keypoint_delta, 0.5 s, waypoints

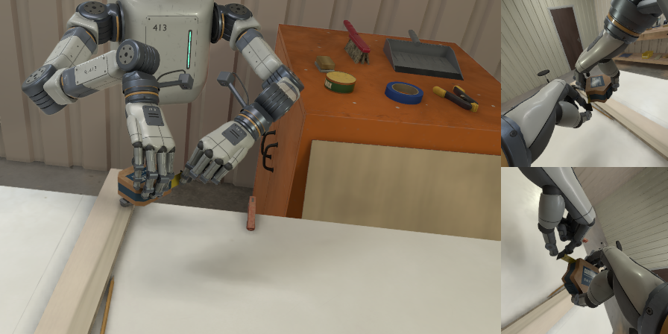R -121 542 779, -18 97 -19, 59 -5 -80, 65, tips 14 5 124, 21 83 125, 5 88 125, -13 92 122, -28 83 109. L -51 549 813, -52 85 -11, 35 33 88, 0, tips 15 -40 124, 16 -59 127, 6 -43 74, -10 -40 66, -21 -39 60. Camera 797, 7 53 84, 99 -12 0

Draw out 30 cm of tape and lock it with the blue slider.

R499498500509499489490500512t501532495i499487498m500491499r500496500l500501500 L555487566555523531545529525t502483493i504522491m500500497r500500497l501500497
